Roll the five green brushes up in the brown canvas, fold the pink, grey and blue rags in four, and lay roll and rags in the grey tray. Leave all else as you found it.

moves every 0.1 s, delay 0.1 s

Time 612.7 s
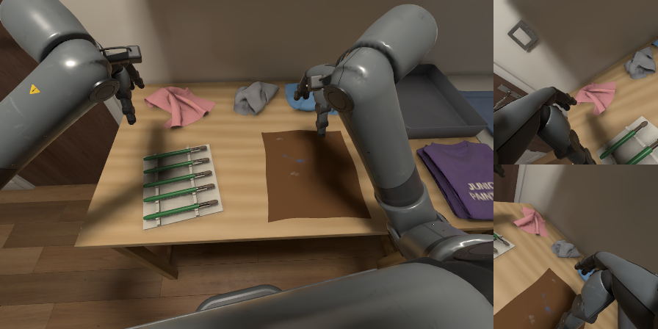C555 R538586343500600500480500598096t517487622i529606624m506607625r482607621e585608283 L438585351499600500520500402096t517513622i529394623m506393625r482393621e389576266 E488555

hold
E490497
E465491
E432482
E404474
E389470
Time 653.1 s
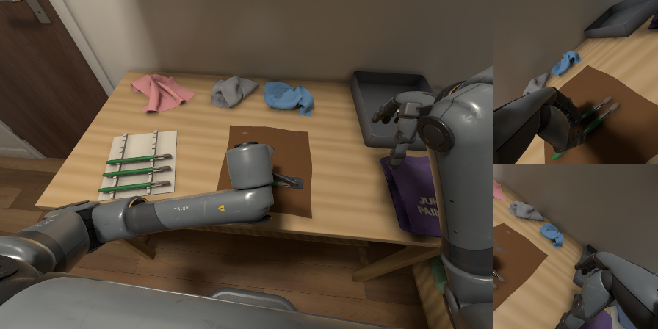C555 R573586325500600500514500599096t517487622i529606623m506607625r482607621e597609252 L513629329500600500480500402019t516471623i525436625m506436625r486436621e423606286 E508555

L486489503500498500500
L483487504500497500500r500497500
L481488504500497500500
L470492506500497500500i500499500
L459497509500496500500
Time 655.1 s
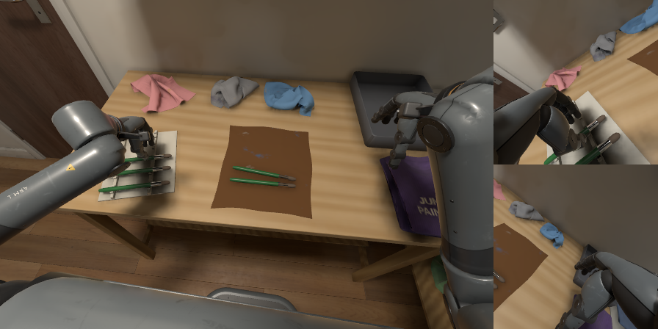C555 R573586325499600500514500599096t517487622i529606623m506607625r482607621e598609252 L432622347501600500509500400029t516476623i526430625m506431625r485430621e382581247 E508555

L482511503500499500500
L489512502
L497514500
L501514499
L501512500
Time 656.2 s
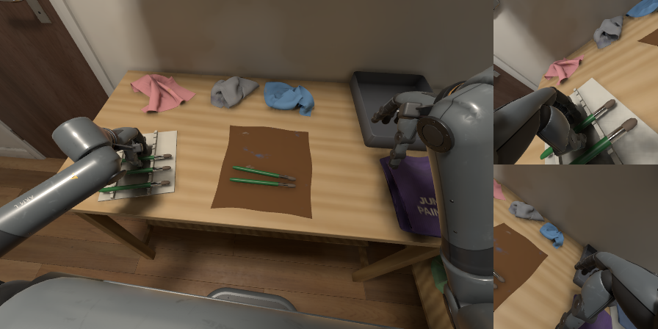C555 R573586325500600500514500599096t517487622i529606623m506607625r482607621e597609252 L426632347500600500510500400027t516475623i526431625m506432625r485431621e383584244 E508555

Lt500496500i500505500m500506499r500504500
Lt500497500i500505500m500506499r500504500
Lt500497500i500505500m500505500r500504500
Lt500497500i500505500m500504500r500504500
Lt500496500i500505500m500504500r500504500
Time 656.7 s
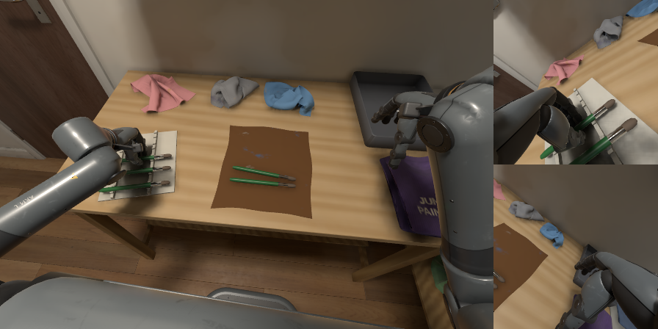C555 R573586325500600500514500599096t517487622i529606623m506607625r482607621e598609252 L426632347500600500510500400013t517470623i525439625m506441625r486438621e383584244 E508555

Lt500496500i500505500m500505500r500504500
Lt500498500i500505500m500502500r500504500
Li500501499m500500499r501507500
Lt501494499i500503499m500501499r501507500
Lt501491497i500503498m500502499
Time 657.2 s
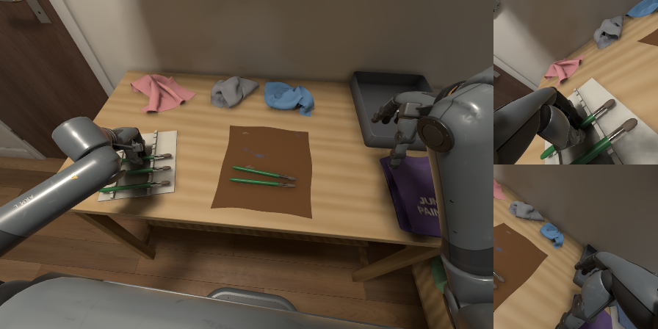C555 R573586325500600500514500599096t517487622i529606623m506607625r482607621e597609252 L426632347500600500510500400010t516469624i524443625m506443624r487445621e383584244 E508555

Lr500501500
Lt501491497i500505498m500503499r500502499
Lt501492498r500503499
hold
hold
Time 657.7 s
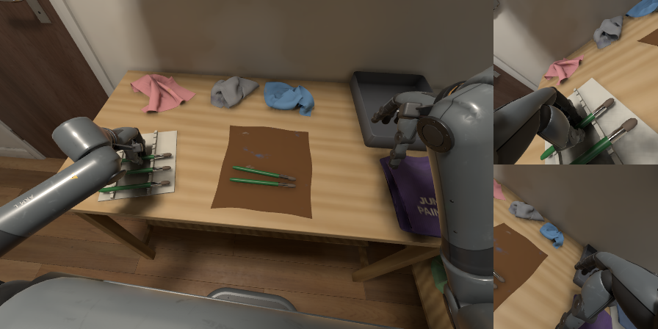C555 R573586325500600500514500599096t517487622i529606623m506607625r482607621e598609252 L426632347500600500510500400008t517468623i524443624m506444624r487445622e383584244 E508555

hold
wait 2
L500496500e498496502
L500492500e497494502
L500490500
L501490500
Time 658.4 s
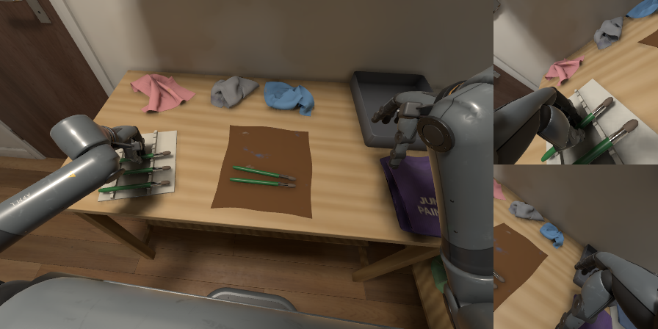C555 R573586325500600500514500599096t517487622i529606623m506607625r482607621e598608252 L426630348500600500510500400008t517468623i524443624m506444624r487446621e382582245 E508555

L505490498
L510488498
L512488497500501500500
L515489496500502500500
L525493493500503500500
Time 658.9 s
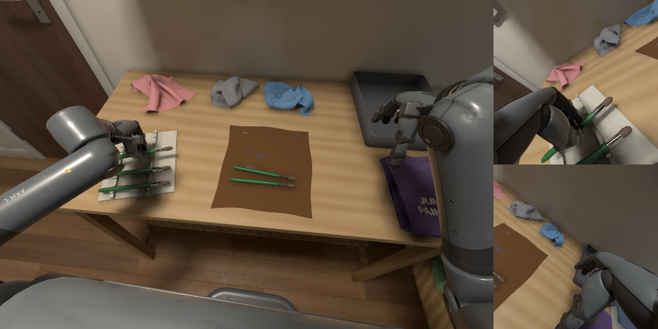C555 R573586325500600500514500599096t517487622i529606623m506607625r482607621e597609252 L430624346500600500509500400008t517468623i524443624m506444624r487446621e381581247 E508555

L536499489500503500500
L541501487500503500500
L541501487500504500500
L541501487500504500500
L541501486500504500500
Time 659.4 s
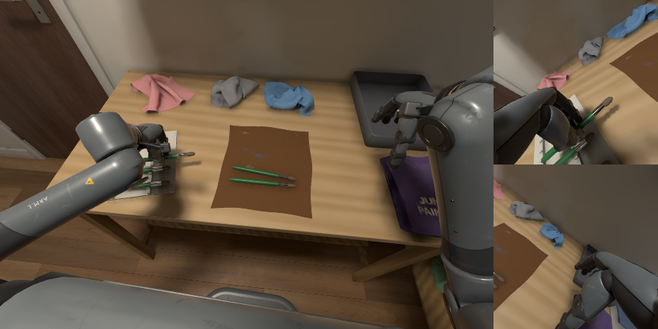C555 R573586325500600500514500599096t517487622i529606623m506607625r482607621e597608252 L450623340500600500503500400008t517468623i524443624m506444624r487446621e385587254 E508555

L542501486500504500500
L542501487500504500500t500491498i500504499r500503499
L542501486499504499500
L541501486499504499500
L541501487500504500500e523516523
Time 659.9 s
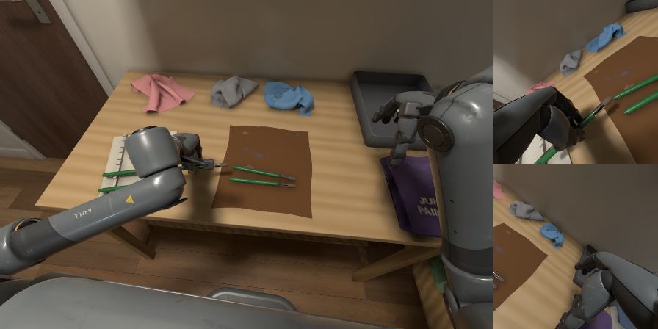C555 R573586325500600500514500599096t517487622i529606623m506607625r482607621e598608252 L473624332500600500496500400008t517468624i524442625m506444624r487447621e395597266 E508555

L541501487500504500500e525515524
L541501486500504500500
L541501486499504499500
L541501486499504499500
L540501487500504500500
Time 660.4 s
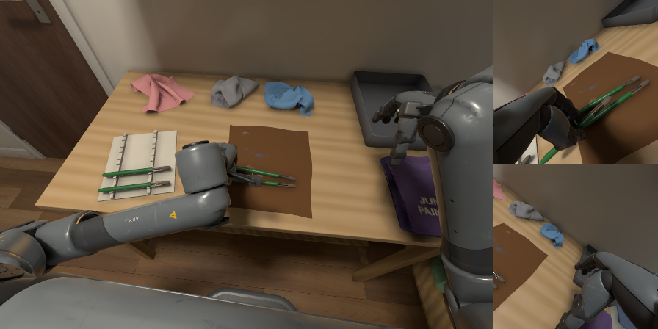C555 R573586325500600500514500599096t517487622i529606623m506607625r482607621e598608252 L495624325500600500488500401008t517468624i524442625m506444624r487447621e412605278 E508555

L534505491
L526510495
L522512497
L521512498e516503506
L513507499
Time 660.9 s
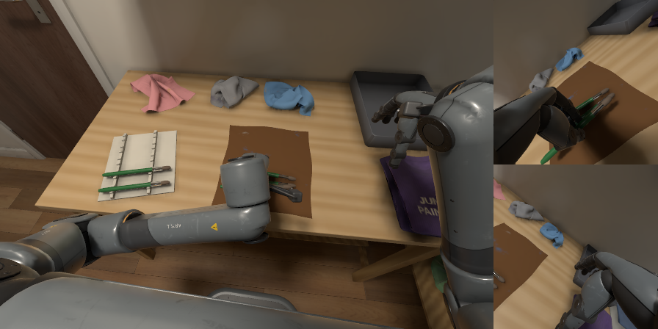C555 R573586325500600500514500599096t517487622i529606623m506607625r482607621e598608252 L512629321500600500486500401008t517468624i524442625m506444624r487447621e425609282 E508555

hold
hold
hold
L500500500
L500501500
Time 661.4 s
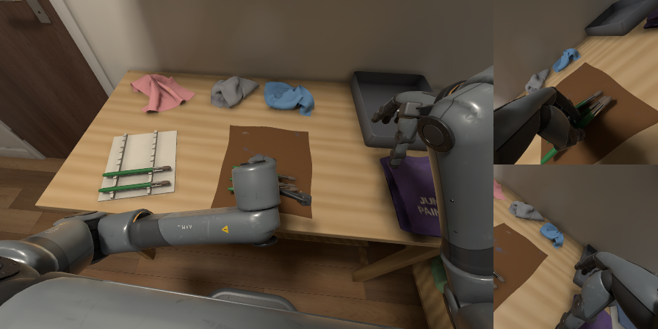C555 R573586325500600500514500599096t517487622i529606623m506607625r482607621e598609252 L514630321500600500486500401008t517468624i524442625m506444624r487447621e425610283 E508555

L500505500
L500509500t499492498m500501500
L500508500
L500506500
L500503502
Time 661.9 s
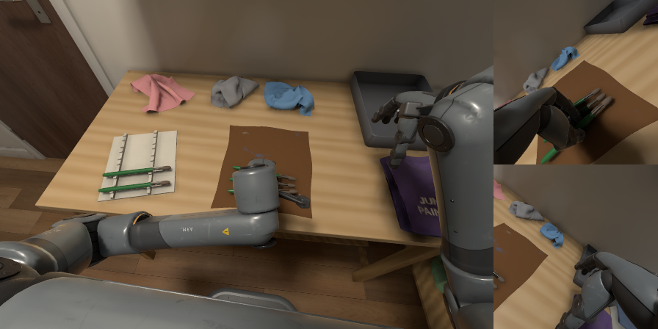C555 R573586325500600500514500599096t517487622i529606623m506607625r482607621e597609252 L514634321500600500486500401008t517468624i524442625m506444625r487447621e424610282 E508555

L500501505
L501500506
L501500506
L501500505
L500500505
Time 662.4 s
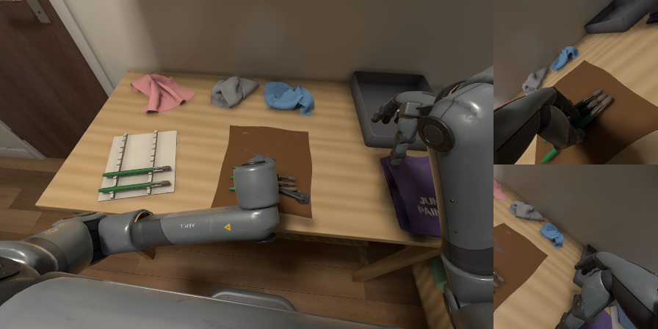C555 R573586325500600500514500599096t517487622i529606623m506607625r482607621e597609252 L514634324500600500486500401008t517468624i524442625m506444625r487447621e425610282 E508555

L500500505
L500500505
L500499504
hold
L500500500
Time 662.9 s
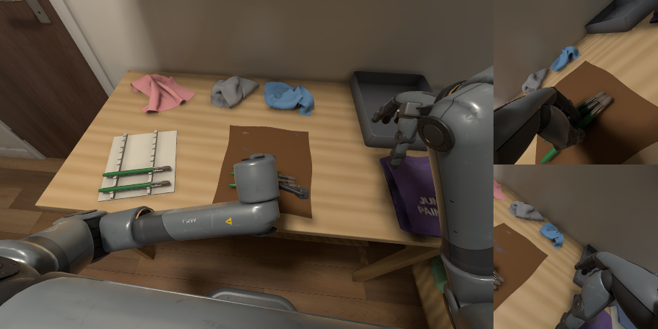C555 R573586325500600500514500599096t517487622i529606623m506607625r482607621e597608252 L514634326500600500486500401008t517468624i524442625m506444625r487447621e425609283 E508555

hold
Lt499494498i500503499
Lt500498500i500501500m500501500r500501500
Lt500501500i500499500m500499500r500499500
Lt500501500i500499500m500498500r500498500
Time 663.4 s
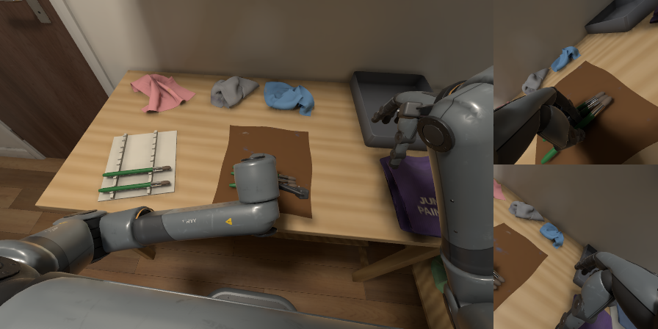C555 R573586325500600500514500599096t517487622i529606623m506607625r482607621e597609252 L514634326500600500486500401010t517469624i524442625m506444625r487447622e425609283 E508555

Lt500502500i500498500m500497500r500498500
Lt500502500i500497500m500497500r500497500
Lt500504500i500496500m500495500r500496500
Lt500502500
hold
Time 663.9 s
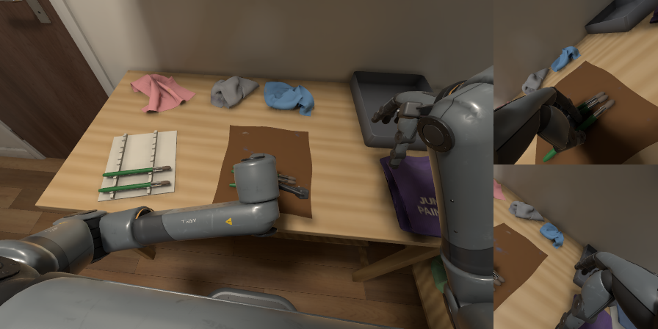C555 R573586325500600500514500599096t517487622i529606623m506607625r482607621e597609252 L514634326500600500486500401018t516473624i525438625m506439625r486442621e425609283 E508555

Lt500499500
hold
hold
hold
hold
